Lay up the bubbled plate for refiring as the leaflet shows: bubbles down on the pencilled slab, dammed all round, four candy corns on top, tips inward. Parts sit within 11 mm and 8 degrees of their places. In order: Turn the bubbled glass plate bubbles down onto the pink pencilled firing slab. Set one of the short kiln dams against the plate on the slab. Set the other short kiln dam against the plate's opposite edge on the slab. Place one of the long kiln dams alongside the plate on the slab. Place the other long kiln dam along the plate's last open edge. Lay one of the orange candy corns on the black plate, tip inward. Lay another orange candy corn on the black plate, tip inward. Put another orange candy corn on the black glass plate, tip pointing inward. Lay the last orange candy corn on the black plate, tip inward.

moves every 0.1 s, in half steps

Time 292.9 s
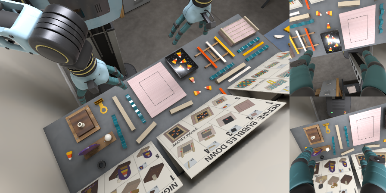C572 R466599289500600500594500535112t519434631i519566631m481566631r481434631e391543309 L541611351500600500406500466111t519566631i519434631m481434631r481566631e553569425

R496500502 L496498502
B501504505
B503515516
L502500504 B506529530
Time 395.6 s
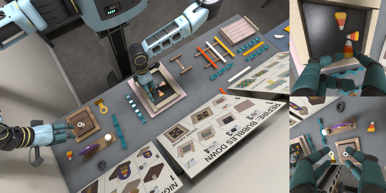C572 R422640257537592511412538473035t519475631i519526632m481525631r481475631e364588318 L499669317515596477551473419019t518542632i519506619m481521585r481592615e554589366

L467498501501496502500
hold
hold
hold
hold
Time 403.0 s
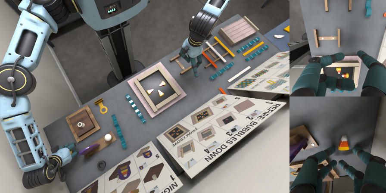C572 R408678242490594532405500470039t519488631i519543631m481510631r481490631e401595294 L549648344500600500552500415031t518553631i519506619m481521585r481592615e585580410

hold
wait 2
R502494504t500500501
hold
hold
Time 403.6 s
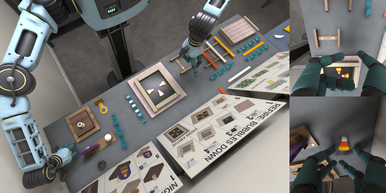C572 R408678242490594532405500470039t519488631i519543631m481510631r481490631e401595294 L549648344500600500552500415031t518553631i519506619m481521585r481592615e585580410

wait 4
R500498504
hold
R500496504
R500496504
R500496504500498500500
R500498504
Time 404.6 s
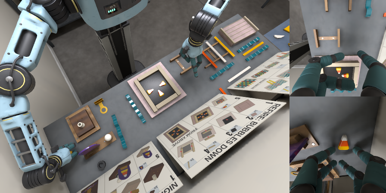C572 R408677242490594532405500470039t519488632i519543631m481510631r481490631e400595294 L549648344500600500552500415031t518553631i519506619m481521585r481592615e585580410

hold
Rt500504499i500496500
hold
Rt500504499
Rt500503499i500496500
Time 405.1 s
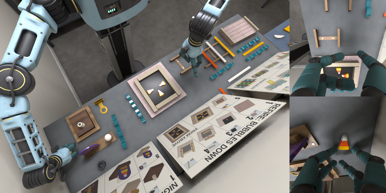C572 R408677242489594532405500469030t519492630i519539631m481510631r481490631e400595294 L549648344500600500552500415031t518553631i519506619m481521585r481592615e585580410

Rt500503499
Ri500496500
Ri500496500
Rt500501500
Ri500496500
hold
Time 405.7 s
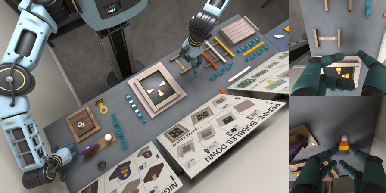C572 R408677242489594532405500469023t519494630i519534631m481510631r481490631e400595294 L549648344500600500552500415031t518553631i519506619m481521585r481592615e585580410

Ri500497500
Ri500497500
Ri500497500
Ri500497500
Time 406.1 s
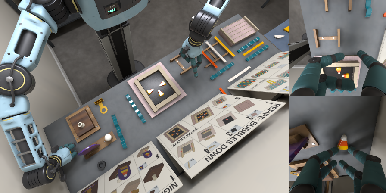C572 R408677242489594532405500469020t519495630i519531631m481510631r481490631e400595294 L549648344500600500552500415031t518553631i519506619m481521585r481592615e585580410

hold
hold
Ri500497500
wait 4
Ri500499500
hold
Rt500501500i500500499
Ri500501500
hold
Ri500500499
Rt500500499i500499500
R497498504500490500500
